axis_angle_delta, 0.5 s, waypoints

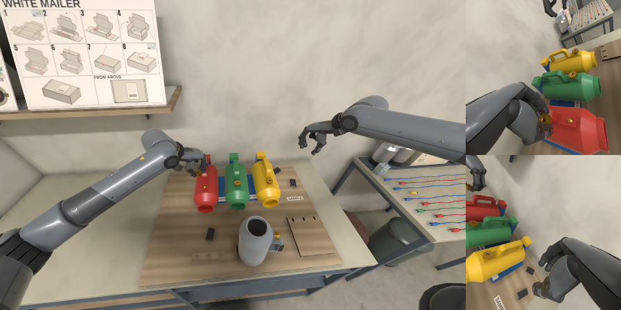R 590 -345 335, 0 1 -100, 91 42 0, 32, tips 17 23 124, 26 71 124, 6 71 125, -13 40 67. L 585 95 246, 1 1 -100, -66 75 0, 18, tips 17 -28 123, 25 -63 124, 6 -63 125, -14 -43 57. Base. Head -5 41. Camera 134 -7 724, 75 -6 -66, -9 -100 0

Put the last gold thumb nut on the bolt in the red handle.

right position: 0.0 0.0 0.0; gripper: 3.2; thumb: 0.1 0.0 0.0; index: 0.0 0.0 0.0; middle: 0.0 0.0 0.0; ring: 0.0 0.0 0.0
left position: -2.8 -2.2 -2.9; rotation: -0.05 0.05 -1.00 6.0; gripper: 0.3; thumb: 0.0 -0.6 -0.1; index: 0.0 0.3 0.0; middle: 0.0 0.6 -0.2; ring: 0.0 0.1 0.1
base: 0.0 0.0 0.0
head: 0.1 0.0
